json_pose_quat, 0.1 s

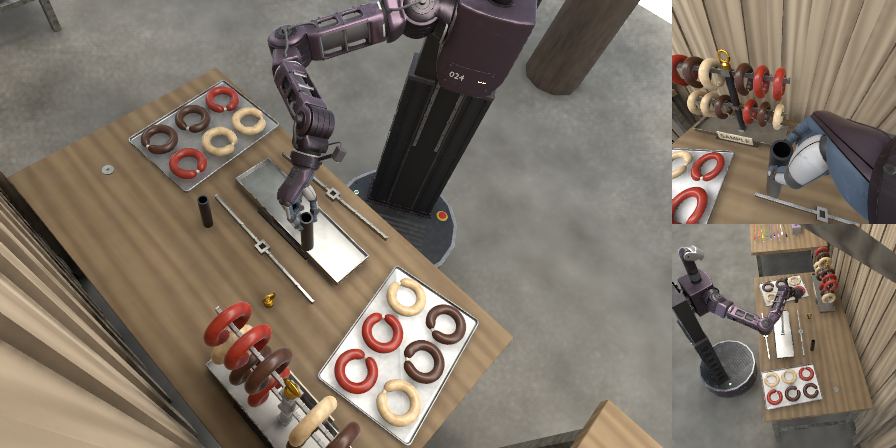R 588 -272 304, 32 48 -82, 77 -63 -7, 12, tips 13 22 104, 13 56 105, 6 37 52, -8 36 47, -18 35 43. Base. Camera 1080 -190 1158, -51 -2 -86, -24 96 12
{"arm": {"position": [0.588, -0.272, 0.304], "rotation": [0.158, -0.865, -0.401, -0.258], "gripper": 0.012, "thumb": [0.013, 0.022, 0.104], "index": [0.013, 0.056, 0.105], "middle": [0.006, 0.037, 0.052], "ring": [-0.008, 0.036, 0.047], "little": [-0.018, 0.035, 0.043]}, "base": [0.000, 0.000, 0.000]}

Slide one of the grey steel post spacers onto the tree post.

{"arm": {"position": [0.588, -0.273, 0.303], "rotation": [0.160, -0.865, -0.400, -0.257], "gripper": 0.000, "thumb": [0.015, 0.040, 0.098], "index": [0.016, 0.037, 0.098], "middle": [0.006, 0.038, 0.052], "ring": [-0.008, 0.037, 0.047]}, "base": [-0.021, 0.009, 0.024]}
